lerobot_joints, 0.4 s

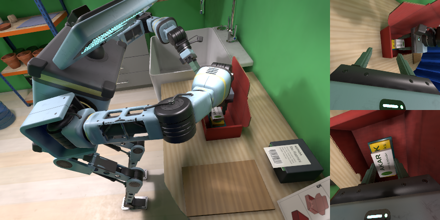R joints 131 14 -105 76 102 -80 -29, 579 -57 848, -1 1 -100, 100 -1 -1, 49. L joints 127 57 -91 121 83 -46 58, 535 133 938, 43 -57 -70, -29 -82 49, 70. Torso joints 329. Base. Camera 415 -632 1460, -7 72 -69, 99 -3 -14
{"right_j1.pos": 131.4, "right_j2.pos": 14.2, "right_j3.pos": -105.3, "right_j4.pos": 76.5, "right_j5.pos": 102.4, "right_j6.pos": -79.5, "right_j7.pos": -29.3, "right_grip.pos": 45, "left_j1.pos": 126.7, "left_j2.pos": 57.0, "left_j3.pos": -91.2, "left_j4.pos": 120.7, "left_j5.pos": 82.8, "left_j6.pos": -46.1, "left_j7.pos": 58.4, "left_grip.pos": 63, "t1.pos": 329.1, "forward.pos": 0.0, "left.pos": 0.0, "turn_left.pos": 0.0}

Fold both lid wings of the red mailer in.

{"right_j1.pos": 131.3, "right_j2.pos": 14.2, "right_j3.pos": -105.3, "right_j4.pos": 76.5, "right_j5.pos": 102.3, "right_j6.pos": -79.5, "right_j7.pos": -29.3, "right_grip.pos": 59, "left_j1.pos": 126.7, "left_j2.pos": 57.0, "left_j3.pos": -91.2, "left_j4.pos": 120.7, "left_j5.pos": 82.8, "left_j6.pos": -46.2, "left_j7.pos": 58.4, "left_grip.pos": 63, "t1.pos": 329.0, "forward.pos": -0.1, "left.pos": 0.0, "turn_left.pos": 0.0}
